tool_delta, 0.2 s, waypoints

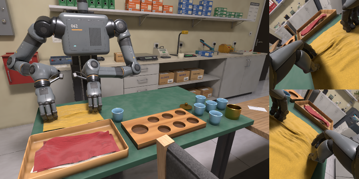R -379 364 659, 5 100 3, 46 0 -89, 30, tips 17 24 123, 26 70 125, 6 70 124, -15 71 121. L -215 364 731, -4 100 -2, -36 0 93, 30, tips 17 -23 124, 26 -70 124, 6 -70 124, -15 -70 121. Base. Camera 381, 0 34 94, 100 -1 0

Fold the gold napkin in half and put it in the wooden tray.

R500499502499500500501t500500500i500500500m500501501r500500500 L500500501500500500499t500500500i500500500m500499500r500500500 B500500500
